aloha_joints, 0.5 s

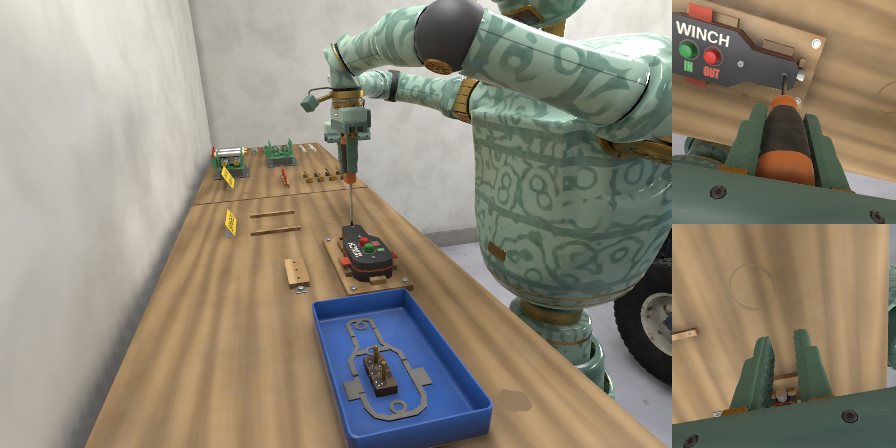R joints 122 72 -103 126 137 -113 -1, 395 -318 148, -1 0 -100, -100 -1 1, 18. L joints 124 -13 -100 70 149 -103 115, 434 -134 197, 0 1 -100, 5 -100 -1, 29. Torso joints 273. Base. Camera 619 662 375, -17 -92 -35, -98 20 -5
[2.168, -0.226, -1.739, 1.222, 2.603, -1.789, 2.001, 0.26, 2.123, 1.262, -1.799, 2.194, 2.387, -1.966, -0.012, 0.17, 0.273, 0.000, 0.000, 0.000]

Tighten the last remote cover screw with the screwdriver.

[2.071, -0.217, -1.626, 1.229, 2.520, -1.906, 1.568, 0.00, 2.123, 1.262, -1.799, 2.193, 2.389, -1.967, -0.012, 0.17, 0.273, 0.000, 0.000, 0.000]
